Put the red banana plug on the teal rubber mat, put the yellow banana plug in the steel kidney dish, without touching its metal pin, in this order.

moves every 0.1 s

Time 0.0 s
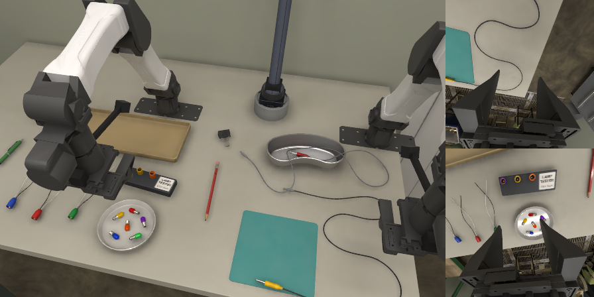C548 R439651369501600503597499478075 L583653336499600502598501478075

L500500500500500500495
L498500506500504500500
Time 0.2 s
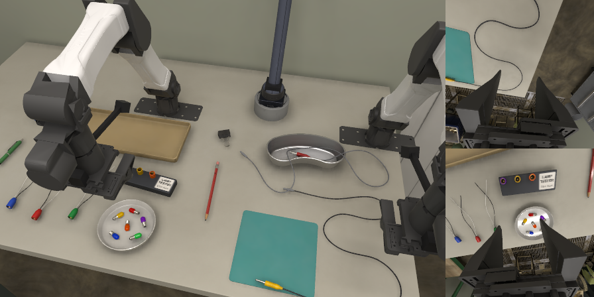C548 R439651369501600503597499478075 L582653336499600502598501478070

L493501515500511500493
L488501529500518500500
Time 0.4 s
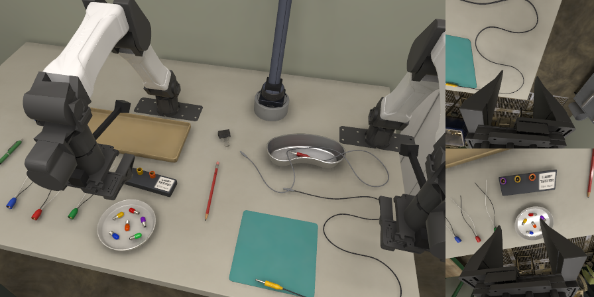C548 R439651369501600503597499478075 L581654339500600503595501470063

L481498542499523501491
L477496550498527502500
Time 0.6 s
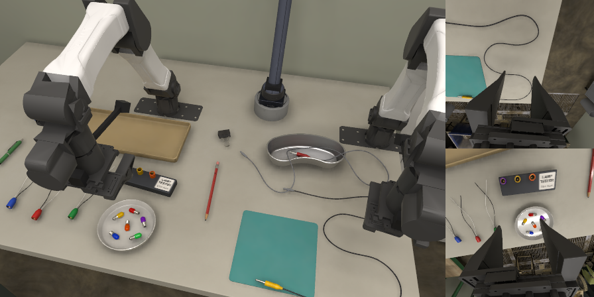C548 R439651369501600503597499478075 L578654345500600503591502460054

L475497553497529502491
L475498554498531501500
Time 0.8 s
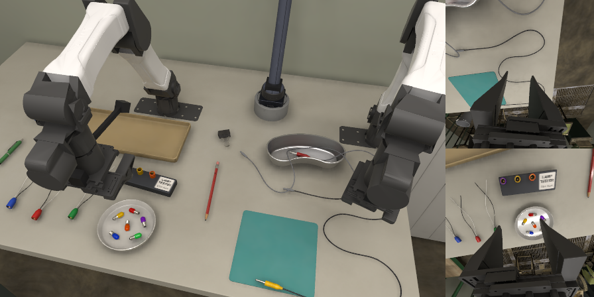C548 R439651369501600503597499478075 L572653358499600502579502439045

L476499554499532501491
L477499554499534501500
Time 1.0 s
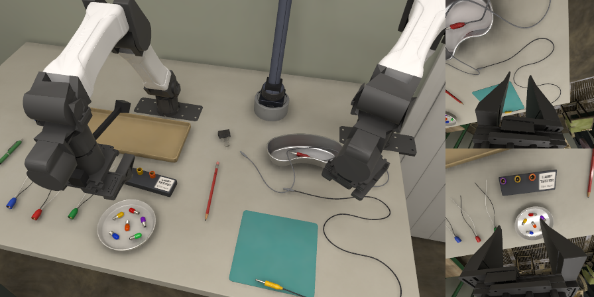C548 R439651369501600503597499478075 L568653365499600502569502428036

L476500554499535501493
L476501554499535501500
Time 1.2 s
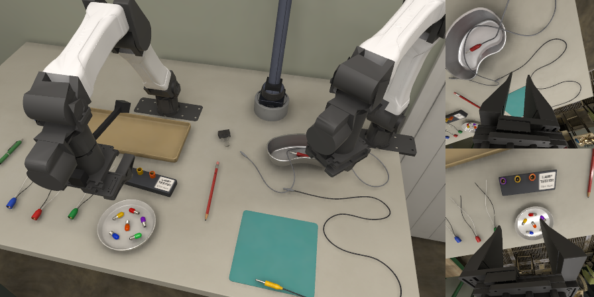C548 R439651369501600503597499478075 L562653378499600502546502411029

L476502554499535501495
L477507553498534501500
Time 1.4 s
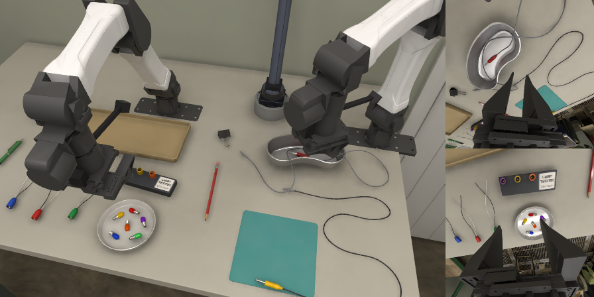C548 R439651369501600503597499478075 L557654388498600502525502403024

L478513550498533501500
L483519540498531501500
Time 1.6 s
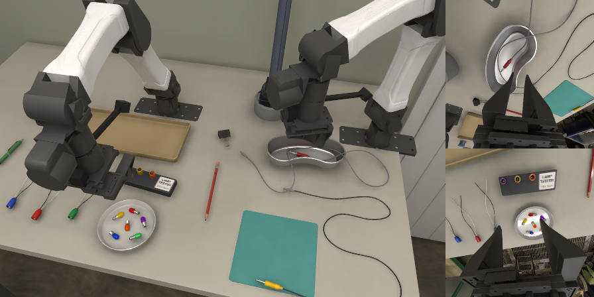C548 R439651369501600503597499478075 L552657398498600502504502400024

L489523525499528500500
L494523513499525500500
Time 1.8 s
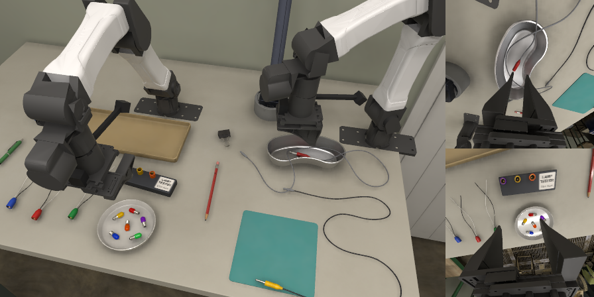C548 R439651369501600503597499478075 L550660402497600502487501401024

L498520505499522500500
L500516501499516500500
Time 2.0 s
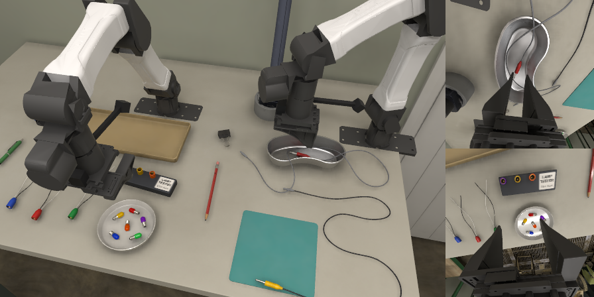C548 R439651369501600503597499478075 L550663403497600502477501403024

L501512499499509499500
hold
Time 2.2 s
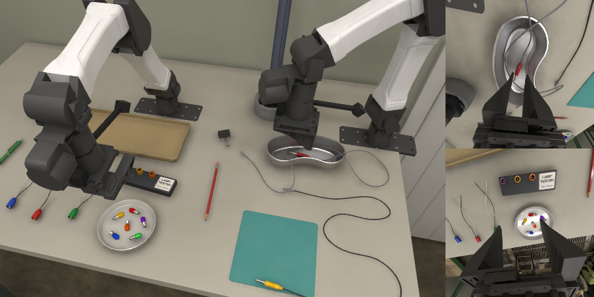C548 R439651369501600503597499478075 L550665402497600502470501404024

hold
L501504500
hold
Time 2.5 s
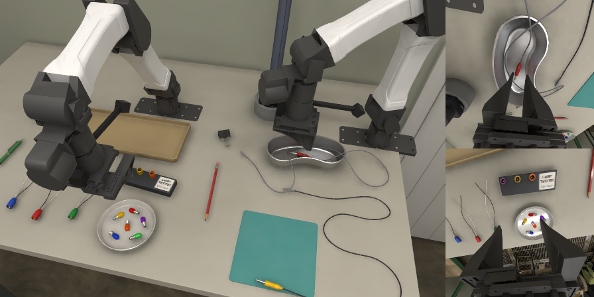C548 R439651369501600503597499478075 L550665402497600502470501404024

hold
L498507501499502501500
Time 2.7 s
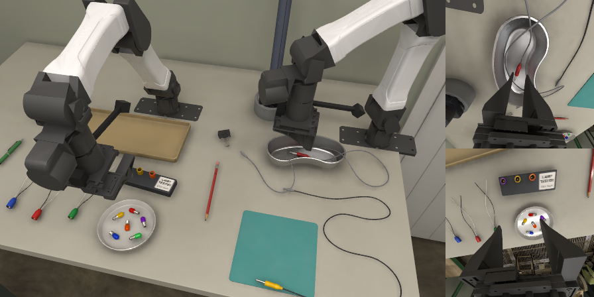C548 R439651369501600503597499478075 L550665403497600502470501405024

L494514502500504503500
L493520503501506504500
